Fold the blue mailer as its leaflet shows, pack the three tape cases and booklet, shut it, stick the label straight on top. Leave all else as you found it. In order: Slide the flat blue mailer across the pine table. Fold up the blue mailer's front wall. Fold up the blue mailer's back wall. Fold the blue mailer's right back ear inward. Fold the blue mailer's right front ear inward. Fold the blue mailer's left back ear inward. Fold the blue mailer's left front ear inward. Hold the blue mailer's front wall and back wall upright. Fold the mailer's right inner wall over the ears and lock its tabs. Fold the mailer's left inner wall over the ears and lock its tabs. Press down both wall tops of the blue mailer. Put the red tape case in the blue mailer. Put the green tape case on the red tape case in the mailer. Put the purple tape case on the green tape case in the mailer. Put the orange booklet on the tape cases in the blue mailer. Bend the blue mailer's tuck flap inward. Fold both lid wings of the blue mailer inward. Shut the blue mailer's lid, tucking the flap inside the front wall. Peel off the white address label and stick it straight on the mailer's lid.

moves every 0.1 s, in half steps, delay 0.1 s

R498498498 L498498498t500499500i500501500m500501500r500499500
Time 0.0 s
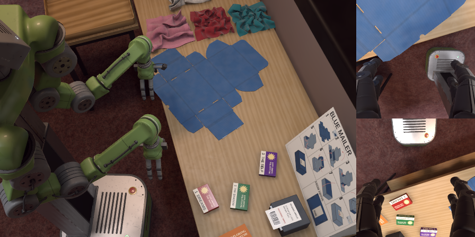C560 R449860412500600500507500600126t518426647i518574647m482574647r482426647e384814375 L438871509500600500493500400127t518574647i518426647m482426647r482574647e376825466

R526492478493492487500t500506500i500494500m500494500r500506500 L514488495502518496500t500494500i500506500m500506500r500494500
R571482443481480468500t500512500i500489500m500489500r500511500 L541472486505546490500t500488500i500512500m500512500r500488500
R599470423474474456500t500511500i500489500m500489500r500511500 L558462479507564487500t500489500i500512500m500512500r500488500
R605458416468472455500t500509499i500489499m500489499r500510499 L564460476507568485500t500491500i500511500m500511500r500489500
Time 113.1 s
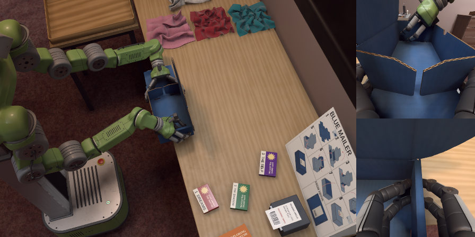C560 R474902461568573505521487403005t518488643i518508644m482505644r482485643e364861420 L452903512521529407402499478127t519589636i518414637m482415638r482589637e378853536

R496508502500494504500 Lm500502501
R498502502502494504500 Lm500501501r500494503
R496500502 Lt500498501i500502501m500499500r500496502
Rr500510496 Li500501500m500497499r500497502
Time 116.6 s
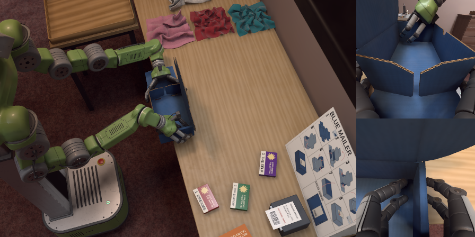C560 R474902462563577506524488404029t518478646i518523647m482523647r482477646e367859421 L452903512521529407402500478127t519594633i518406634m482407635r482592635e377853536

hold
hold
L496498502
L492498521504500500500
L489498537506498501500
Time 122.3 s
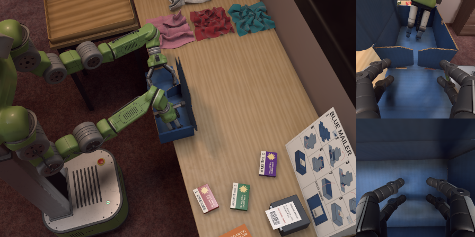C560 R463905477525597506523500403040t518472647i518528647m482528646r482472646e382848433 L448897529519554418403500477090t518552647i518446646m482448646r482552647e373846540

hold
Rr500495501 L500500498500500500500
hold
hold
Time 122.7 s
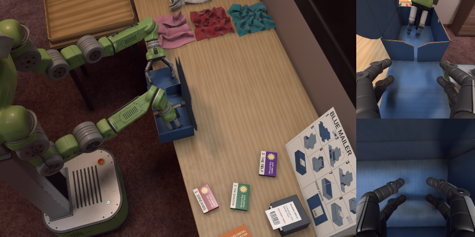C560 R463905477525597506523500403040t518472647i518528647m482528646r482472646e382848433 L447896533519553417403500477089t518552647i518447646m482448646r482552647e374846542

L500498498
Rm500502502r500496502 Lt500499500i500501500m500501500
L485476511t500494500i500507500m500507500r500494500
L463442533t500489500i500512500m500511500r500489500e475492508
L452430543497494506500t500492500i500512500m500512500r500488500
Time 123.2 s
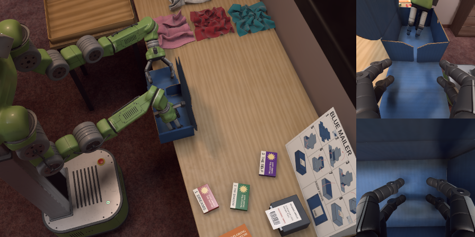C560 R463905477525597506523500403040t518472647i518528647m482528646r482472646e382848433 L446894534520553417403500477086t518551647i518449646m482450646r482551647e373845542

Rr500495502e498508498 L451442537493484517500t500502500i500502500m500501500r500499500e465482507
L456462524485468531500t500502500i500502500m500501500r500498500
L461480514476452548500t500501500e453514490
Rm500502501 L465494507469444557500t500496500
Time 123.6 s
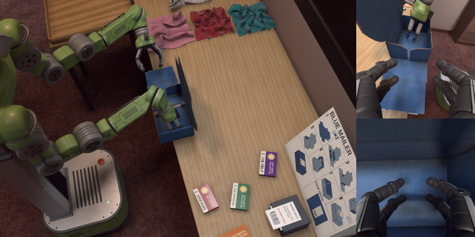C560 R463905477525597506523500403040t518472647i518528647m482528647r482472647e382848433 L437882542525552418408487464073t518546647i518457646m482458647r482543647e364842543

L466500503465444557500t500495500m500501500
L468502501461444558500t500490499i500516498m500516498r500485498e454510480
Re498508498 L468502501459446558500t500498500i500501500m500501500r500499500e454516476
Rm500503501 L466502501455448556500
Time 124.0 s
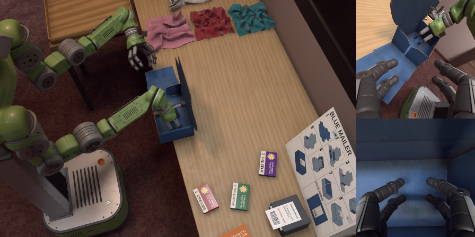C560 R463905477525597506523500403040t518472647i518528647m482528647r482473647e382848433 L429881544539545420445442441063t518540647i518461646m482461646r482539646e352846538

Rr500494501 L466504501453450554500i500492501
L468504501451452555500e459512474
Re498502498 L468504503449452555500e459526472
L468504503445454553500m500499500r500501500e461526471
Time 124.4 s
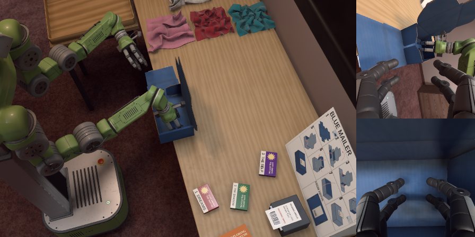C560 R463905477525597506523500403040t518472647i518528647m482528646r482472646e382848433 L422882545554536424505408460066t518541647i518459646m482460646r482540647e340850531

L468502501440456550500e465518471
L470506503438458550500e469518473
Rr500494502 L475510508438462548500e474514478
L479520514465474517500e480514484
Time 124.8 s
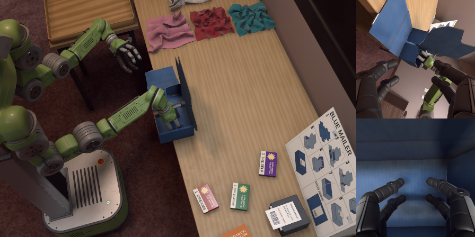C560 R463905477525597506523500403040t518472647i518528647m482528646r482472646e382848433 L416882546565528430543410504066t518541647i518459646m482459646r482541647e334853526

L486526519514488475500
L490534523547496448500
L494542527561498438500
Rr500493502 L496558526552488449500
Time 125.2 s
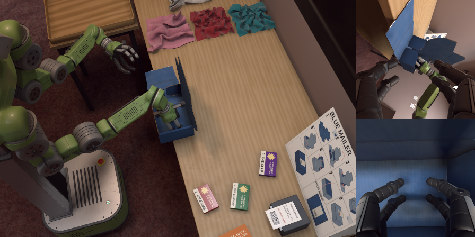C560 R463905477525597506523500403040t518472647i518528647m482528646r482472646e382848433 L413889551577519439526404503066t518541647i518459646m482459646r482541647e330860523

L500574522529476465500
L499590516508466477500
L501602510491460485500
L504604504487466491500
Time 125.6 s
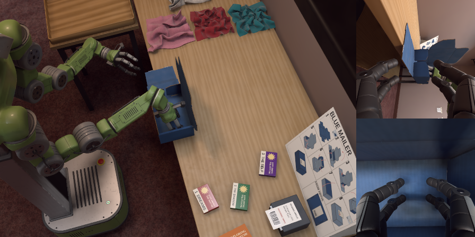C560 R463905477525597506523500403040t518472647i518528647m482528646r482472646e382848433 L413903556589510455504401487066t518541647i518459646m482459646r482541647e328867520

Rm500504502 L508596503
L516576501
L526556496
Rm500504501 L539534488
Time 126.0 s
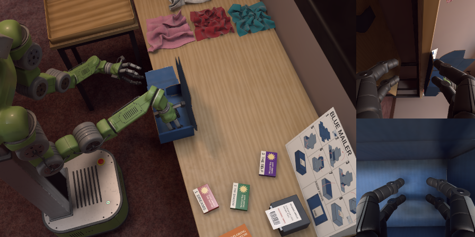C560 R463905477525597506523500403040t518472647i518528647m482528647r482472647e382848433 L416924557595503467501400493066t518541647i518459646m482459646r482541647e331874525

Rm500504501 L551510485
L549488484
Rm500504501 L537466487
L521446490500500502500
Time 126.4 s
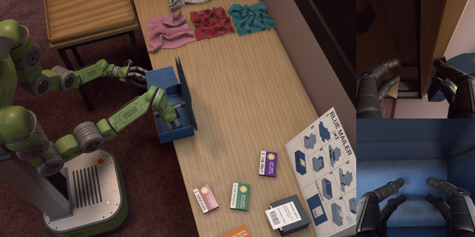C560 R463905477525597506523500403040t518472647i518528647m482528647r482472647e382848433 L426925555595504468501400493066t518541647i518459646m482459646r482541647e334874524

L509428493
L505422490500504500500
Rr500492501 L508422481500510500500
L514426473498514500500
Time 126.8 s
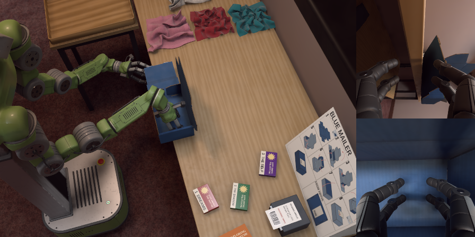C560 R463905477525597506523500403040t518472647i518528647m482528646r482472647e382848433 L428912553594505467502400493066t518541647i518459646m482459646r482540647e331871519

L515428467498514500500
Rm500505502r500492502 L522434460500516500500r500502500
L532444453502518502500
L540454448504520502500
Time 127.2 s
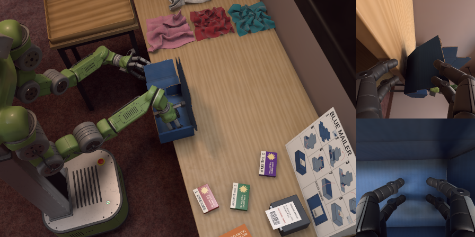C560 R463905477525597506523500403040t518472647i518528647m482527646r482472646e382848433 L432895545589506456502400493066t518541647i518459646m482459646r482540647e330866516

R496516498 L545462446506520503500r500502500
L549466445508518503500
L549466443508518503500r500502500
Rm500506502 L547470446515518507500
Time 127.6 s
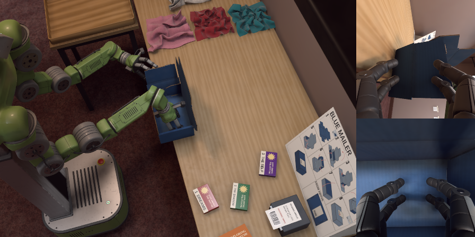C560 R463905477526596506523500403040t518472647i518528647m482528646r482472646e382848433 L441888534583509445503401488066t518541647i518459646m482459646r482541646e334864517

L548474450527518512500
L546480452540520517500
L544484454550522520500
L533488467542516516500
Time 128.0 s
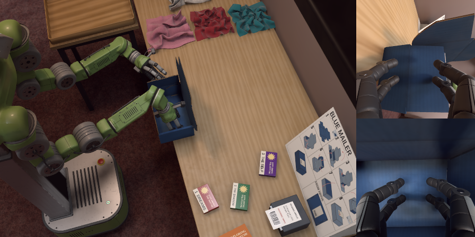C560 R463905477526597506523500403040t518472647i518528647m482528647r482472646e382848433 L452883521571531437509407464066t518541647i518459646m482459646r482542646e344858519

hold
L502500496r500500501
hold
L500500498502500500500t500499500i500501500m500501500
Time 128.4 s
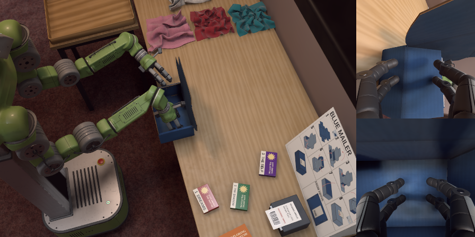C560 R463905477526596506523500403040t518472647i518528647m482528647r482472646e382848433 L455882519566543438512413452066t518541647i518459646m482459646r482542647e346856519

L503504492521502506500t500495500i500505500m500505500r500495500
L508508481548506516500
L512510475564506520500t500495500i500505500m500505500r500495500
L512512477568504522500t500495500i500505500m500505500r500495500
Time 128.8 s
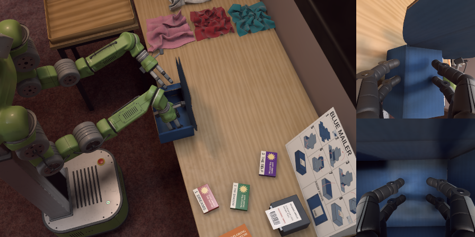C560 R463905477526596506523500403040t518472647i518528647m482528647r482472646e382848433 L456884516559565452517432428057t518536647i518463647m482464646r482540647e348853517

L511514483568502520500t500495500i500505500m500505500r500495500
L509518487566500520500t500495500i500505500m500505500r500495500
L507522489560500517500t500495500i500505500m500505500r500495500
Rr500493502 L507526491555498511500t500495500i500505500m500505500r500495500
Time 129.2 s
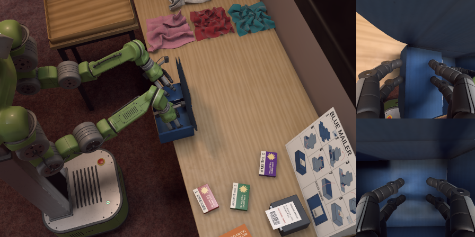C560 R463905477526596506523500403040t518472647i518528647m482528647r482472647e382848433 L458888514548587488522475406046t518530647i518469647m482469647r482537647e353850510

Rm500507501 L504528496547498506500t500495500i500505500m500505500r500495500
L502530500534500501500t500495500i500505500m500505500r500495500
L502532504524500496500t500495500i500505500m500505500r500500499
L501534506518500494500t500495500i500505500m500505500r500501500
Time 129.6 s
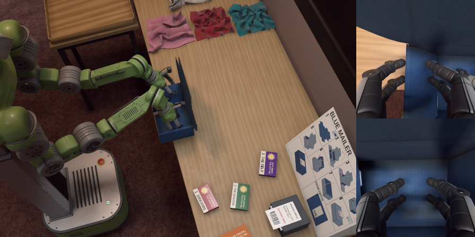C560 R463905477526596506523500403040t518472647i518528647m482528646r482472647e382848433 L458894514546588511523500403035t518524647i518474647m482474647r482534647e354852506

L501530506511500493500t500495500i500505500m500505500
Rm500506502 L501528506509500491500t500495500i500505500m500505500
L501524506507500491500t500501500i500501500m500505500
L499522508505500493500t500501500i500499500m500505500
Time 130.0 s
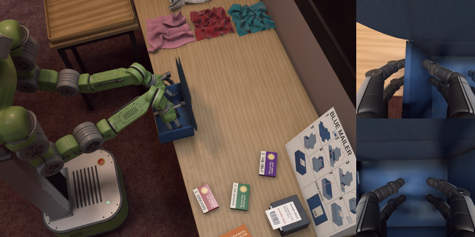C560 R463905477526596506523500403040t518472647i518528647m482528646r482472647e382848433 L459899515552584518523507403025t519519647i518478647m482479647r482536647e351856505

L499518508505500493500t500498499i500502499m500501499r500498499
L499514508506500495500t500485495i500519493m500516493r500481496
L497512508504500498500t500475490i500533485m500529485r500466489
L497508508t500472486i500536480m500534480r500462485
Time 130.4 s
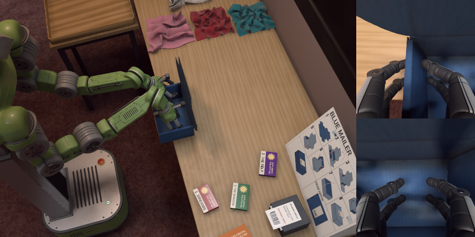C560 R463905477526596506523500403040t518472647i518528647m482528646r482472647e382848433 L459901517555581522523510403018t519517646i518484645m482486644r482528645e348859505

L497506508i500533481m500531482r500469487
Li500531482r500476490
L498502500t499481490i500526485m500523487r500489497
hold
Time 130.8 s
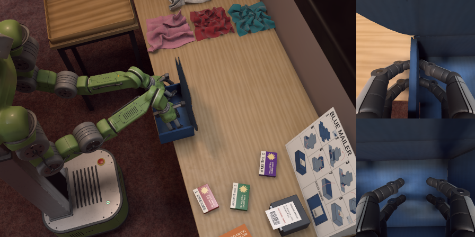C560 R463905477525597506523500403040t518472647i518528647m482529647r482472647e382848433 L459902518555580522523511403004t519510643i518491642m482493642r482513641e348859505

L498500500
hold
Rm500505502 L500500500
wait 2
R495496490m500504502
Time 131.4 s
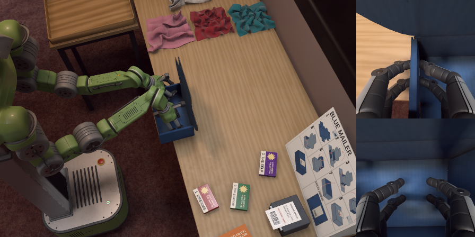C560 R463905477525597506523500403040t518472647i518528647m482529647r482472647e382848433 L459902518555581522523510403004t518510644i518491643m482494642r482513642e348859505

R493478485
R492460483m500501500r500498501 Lt500480489r500488495
R493454485m500497499r500504499
R495470490m500496498r500506498
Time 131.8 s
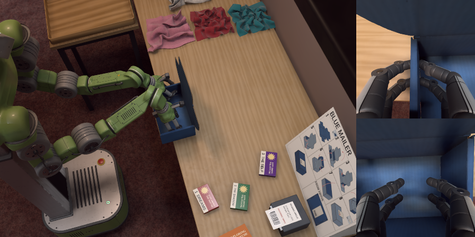C560 R462898474526596506523500403040t518472647i518528647m482531648r482467648e380846431 L459902518555581522523510403004t519510644i518491643m482494642r482514642e347859505

hold
Rr500503499
hold
hold
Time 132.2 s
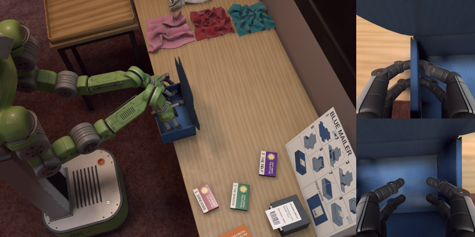C560 R462897474525597506523500403040t518472647i518528647m482528647r482471647e380846431 L459902518555581522523510403004t519510644i518491643m482494642r482514642e347859505

hold
B503499500
B510497500
B520494499
B531491499
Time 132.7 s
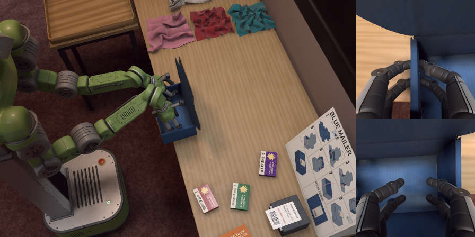C560 R463896474526596506523500403040t518472647i518528647m482528647r482472647e382846431 L460901518555581522523510403004t519510644i518491643m482494642r482514642e349859505

Lt500485492i500519490m500513493r500494499 B540489499
Lt500487493i500516492m500510495r500498500 B546487499
B550485499
Lt499485492i500518491m500512494r500494498 B553484499
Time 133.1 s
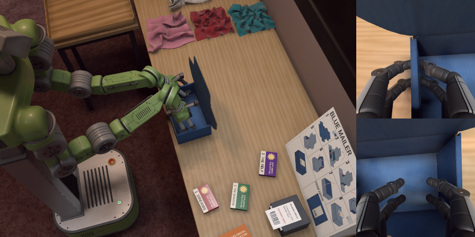C560 R484897472525597506523500403040t518472647i518528647m482528647r482472647e405846429 L481902517555581521523510403004t519511644i518491643m482494642r482515643e373859504

Lt499482490i500521488m500515491r500490496 B552485499
L498500498t499480488i500524485m500518489r500486494 B549486498
Lt500479488i500526484m500520488r500485494 B545487498
B538489499
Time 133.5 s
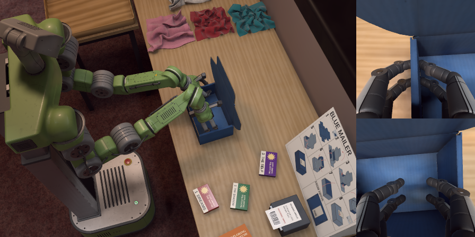C560 R504897471525597506522500402040t518472647i518528647m482528647r482472647e422846428 L502902515555581521522510403004t518510643i518491643m482495642r482515642e390859503

B529491500
B518494500
B508498500
hold
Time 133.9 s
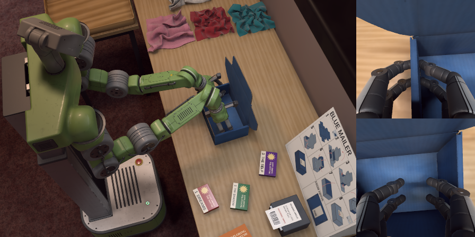C560 R519897470525597506522500402040t518472647i518528647m482528647r482472647e436846427 L516902514555581521522510403004t519510643i518491643m482495642r482515642e403859502

Lt499481489i500524486m500517491r500488496
Lt499486493i500516492m500508496r500497500
Lt500484491i500519490m500512494r500492498
Lt500481490i500523487m500515492r500488496
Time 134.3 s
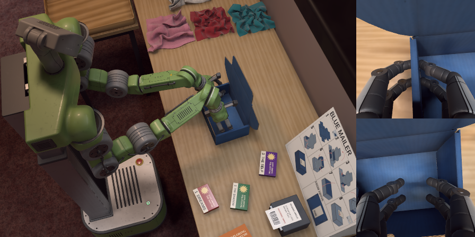C560 R518897470526597506522500402040t518472647i518528647m482528647r482472647e436846428 L515902514555581521522510403004t518510644i518491643m482495642r482516643e404859503

Lt500483491i500520489m500512494r500491497
Lt499481490i500523487m500516492r500488496
Lt499484491i500520489m500512494r500492497
Lt500486493i500516492m500509496r500496499
R498494498t500503500i500498500m500498500r500502500e500488500 Lt500488494i500514493m500507497r500498500e500488500
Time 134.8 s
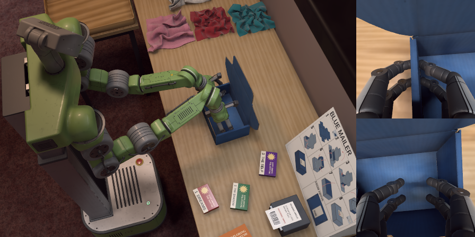C560 R518897470525597506522500402040t518472647i518528647m482528647r482472647e436846428 L516902514555581521522510403004t519510644i518491643m482495642r482515643e404859503

R497460492t500506500i500495500m500495500r500505500 L500500498502496496500m500506498r500499500
R495424486r500505500 L502500498505494491500t500489495i500511495m500503499r500501501
R497426472500508498500i500496500m500495500r500505500 L500500498507492487500t500490495i500510496m500502499r500502501
R504446457499516494500t500505499i500494499m500494499r500506499e497498488 L502502498505492488500t500489494i500511495m500504498r500499500e492506497
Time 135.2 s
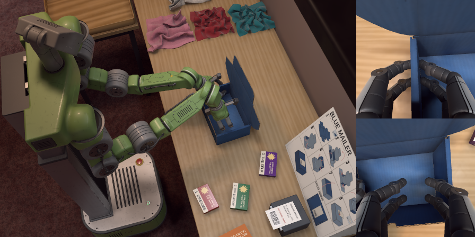C560 R518886468526596506521500402030t518477647i518524647m482524646r482476647e435840426 L516902514557578525525512404005t519511644i518491643m482494642r482517644e403859502

R511472445501522492500t501500500i500498500m500498500r500502500e492516483 L502506498503496490500t499485494i500516493m500509497r500493498e498498498
R514492436501526490500 L498512498503498492500t499483493i500518492m500510497r500487495
R513506447499522492500t500498500 L494516499t499484493i500517492m500509497r500489495
R507516465499514494500i500501500r500499500 L494524501502500496500i500517492r500491496
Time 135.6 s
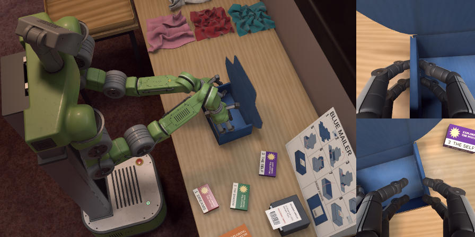C560 R520881457532595502507500400026t519479647i518521646m482521646r482479646e433842423 L517902514562574528529512405004t519510644i518490644m482494643r482515643e401858502

R503524486500508498500m500501500 L494530501502500496500
R502526496 L492536501503500494500t500487495m500513494
R502516500 L490542503
L490550503503502494500
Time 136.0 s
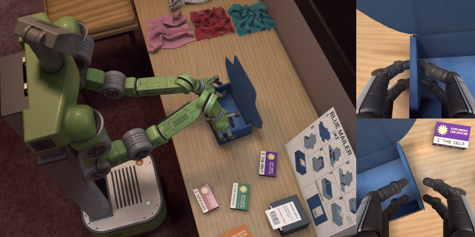C560 R521886452534594500500500400028t518478647i518522646m482522646r482478646e432845421 L517902514563572528529511405005t518510645i518490644m482494643r482515643e401859502

hold
L490550501
R502502502 L490550501505500491500
hold
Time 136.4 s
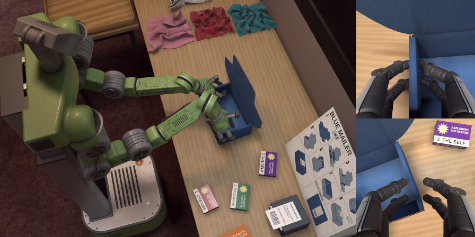C560 R521886452534594500500500400028t518478647i518522646m482522646r482478646e432845421 L517902514563573527528511405005t519510645i518490644m482494643r482515643e401859502

hold
Li500517493r500492497
hold
R504502502
R506502503
Re502512502 Le476534498
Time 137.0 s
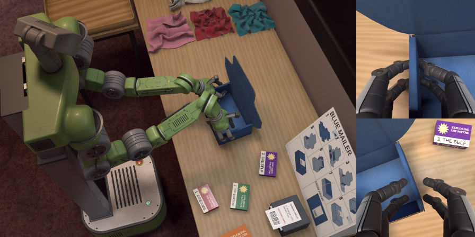C560 R521886452534594500500500400028t518478647i518522646m482522646r482478646e432845421 L517902514563573528528512405005t519510645i518490644m482494643r482515643e401859502

hold
hold
R506502501500498500500t500501500i500499500m500499500r500501500 L490552503
R510502501t500505500i500495500m500495500r500505500 L490554503
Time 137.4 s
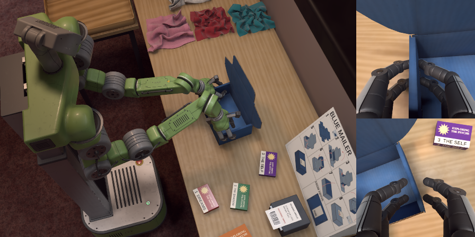C560 R522886453534594500500500400028t518478647i518522646m482522646r482478646e433846422 L517902514563573528528512405005t519510645i518490644m482494643r482515643e401860502

R512502501500496500500 L488558503
R512502501500496500500t500505500i500495500m500495500r500505500 L488560503
R512502503500496500500t500504500i500495500m500495500r500505500 L488562503
R510502503t500504499i500495499m500495499r500505499 L488564503
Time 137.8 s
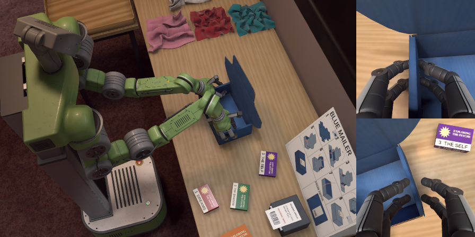C560 R523886453535594501502500400019t518483647i518517646m482518646r482483646e434846422 L516902514563573527528511405005t519510645i518490644m482494643r482515643e401860502

R508502501t500502500i500499500m500499500r500501500
Rt500504499i500495498m500495498r500505498
Rt500508497i500489496m500489496r500511496
Rt500499501i500500501m500500501r500500501
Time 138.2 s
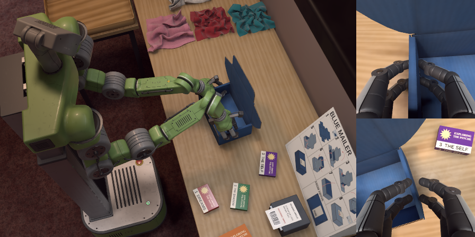C560 R524886453535594501503500400011t518487646i518514646m482514646r482486646e435846422 L516903514563573527528511405004t519510645i518490644m482494643r482515643e401860502

Ri500504502m500503502 L488564505
Rt500495502r500497502
R504504504r500498501
Rr500499500
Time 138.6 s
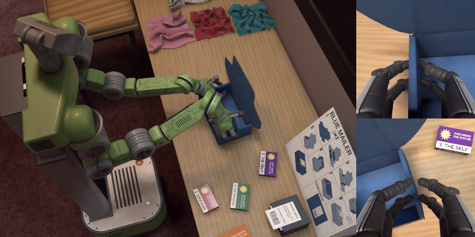C560 R524886453535594501503500400011t518486647i518513646m482514647r482486647e435846422 L516903514563573527528511405004t519510645i518490644m482494643r482515643e401860502

hold
hold
R504510502
R504518502
R504522502
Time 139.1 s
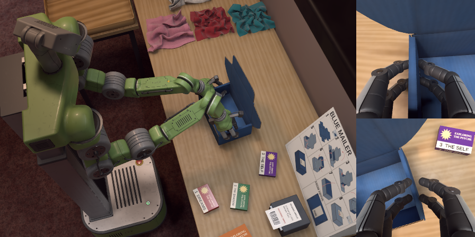C560 R525887453535594501503500400012t518486647i518514647m482514647r482486647e435846422 L516903514563573527528511405004t519510645i518490644m482494643r482515643e401860502

R504524502
R504530500
R504538500m500499499 L488564505
R504544498t500497502
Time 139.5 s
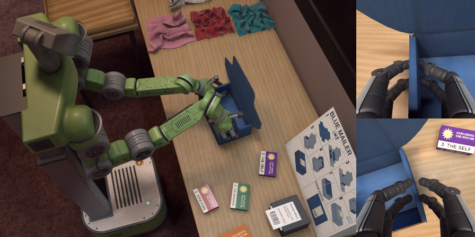C560 R525888453536593502504501400010t518488645i518514647m482515647r482486647e434847422 L516903514563573527528511405005t519510645i518490644m482494643r482515643e401860502

R504548496497500506500t500496503m500498499
R503548494t500495503i500499500m500497499r500502499
R503544494t500499501i500494498m500492497r500507497
Rt499502500i500491496m500489496r500509496
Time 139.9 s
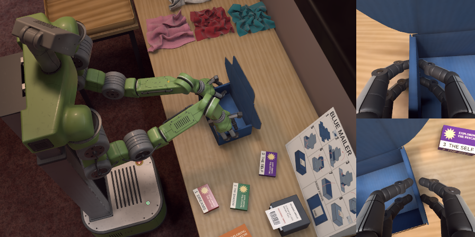C560 R525891454537593503505501400013t519485646i518513647m482517647r482486646e434849421 L516903514563573527528511405005t519510645i518490644m482494643r482515643e401860502

Rt500510497i500492497m500491497r500508497
R506510499498500500500t500508498i500496499m500494499r500504499
R518516504499486488500t500502499i500502501m500498499r500500501
R533524511498474476500t500498500i500505502m500501500r500497501
